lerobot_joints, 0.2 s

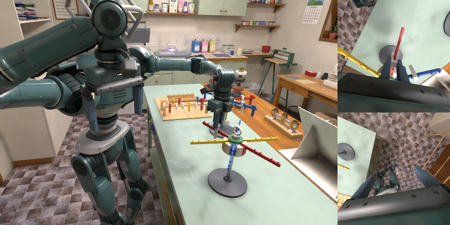R joints 147 70 -112 110 -60 114 -117, 331 -344 1291, -1 0 -100, -35 -94 0, 110. L joints 91 25 -86 85 -90 95 -150, 506 94 1090, 0 0 -100, 50 86 0, 16. Torso joints 494. Base. Camera 602 -693 1511, -34 83 -44, 92 39 3
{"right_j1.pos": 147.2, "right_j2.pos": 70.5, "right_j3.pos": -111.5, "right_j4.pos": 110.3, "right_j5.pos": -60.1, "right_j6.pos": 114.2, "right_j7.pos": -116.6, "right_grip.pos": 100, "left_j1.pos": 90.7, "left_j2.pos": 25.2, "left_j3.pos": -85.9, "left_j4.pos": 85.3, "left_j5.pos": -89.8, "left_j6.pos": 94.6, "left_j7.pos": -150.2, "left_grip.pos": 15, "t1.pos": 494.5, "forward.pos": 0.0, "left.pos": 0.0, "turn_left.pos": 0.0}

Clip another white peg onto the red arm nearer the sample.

{"right_j1.pos": 147.2, "right_j2.pos": 70.5, "right_j3.pos": -111.5, "right_j4.pos": 110.3, "right_j5.pos": -60.1, "right_j6.pos": 114.2, "right_j7.pos": -116.7, "right_grip.pos": 100, "left_j1.pos": 89.7, "left_j2.pos": 25.3, "left_j3.pos": -86.4, "left_j4.pos": 85.4, "left_j5.pos": -90.7, "left_j6.pos": 93.5, "left_j7.pos": -150.1, "left_grip.pos": 0, "t1.pos": 494.5, "forward.pos": 0.0, "left.pos": 0.0, "turn_left.pos": 0.0}
